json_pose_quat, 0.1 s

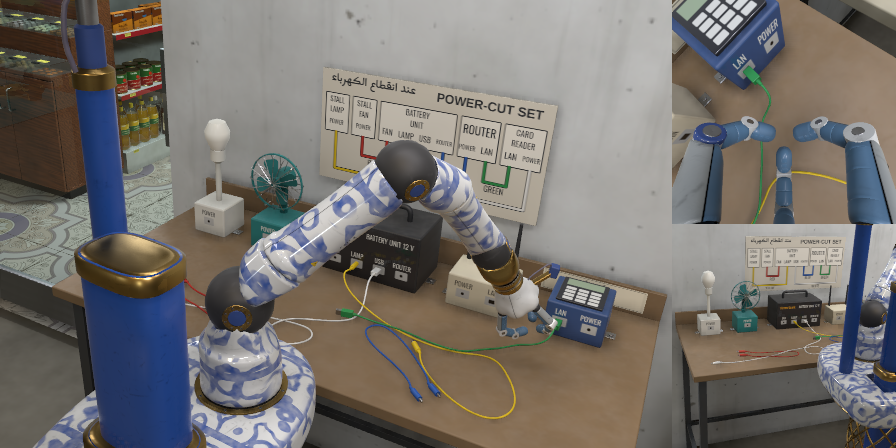R 563 -364 83, 47 -32 -82, -87 -30 -38, 23, tips 0 -19 133, 17 10 132, -17 10 133. Base. Camera -720 -620 894, 78 45 -43, 52 -86 4
{"arm": {"position": [0.563, -0.364, 0.083], "rotation": [0.021, -0.751, 0.590, -0.297], "gripper": 0.023, "thumb": [0.000, -0.019, 0.133], "index": [0.017, 0.010, 0.132], "middle": [-0.017, 0.010, 0.133]}, "base": [0.000, 0.000, 0.000]}

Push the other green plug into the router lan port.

{"arm": {"position": [0.559, -0.328, 0.078], "rotation": [0.053, -0.788, 0.550, -0.272], "index": [0.016, 0.010, 0.133]}}
